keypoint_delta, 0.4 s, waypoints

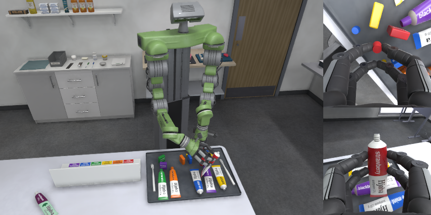R 247 860 830, 85 45 -29, -25 -15 -96, 30, tips 18 -22 146, 18 24 146, -18 27 146, -18 -25 146. L 210 930 980, -2 100 -2, -43 -2 -90, 12, tips 18 13 146, 18 -15 146, -18 -6 142, -18 5 143. Base. Camera 1005, -1 55 84, 100 1 0

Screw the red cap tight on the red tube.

R500500500497498486504502514t500510497i500484495m500484495r500517495 L518460502479496497435494477t500485493i500522490m500514493r500487493 B500500500
